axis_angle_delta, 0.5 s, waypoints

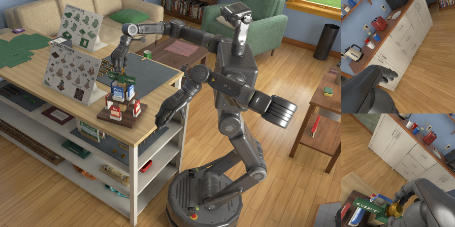R 579 -113 309, 0 0 -100, 41 91 0, 26, tips 15 25 124, 24 65 126, 6 66 125, -10 40 66, -21 39 59. L 277 429 416, 0 0 -100, -86 -51 0, 96, tips 15 12 123, 21 -106 124, 4 -106 125, -13 -107 122, -28 -104 102. Base. Camera 266 1402 1183, 1 -80 -60, -100 -7 7

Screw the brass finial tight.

right position: 0.0 -0.1 -0.2; rotation: -0.03 -0.01 -1.00 8.7; gripper: 0.9; thumb: 0.1 1.1 -0.2; index: -0.1 -0.6 -0.2; middle: 0.0 -0.5 -0.1; ring: 0.0 0.0 -0.4; little: 0.1 0.0 -0.3
left position: 0.0 0.0 -0.1; rotation: -0.56 0.81 -0.17 0.1
base: 0.0 0.0 0.0
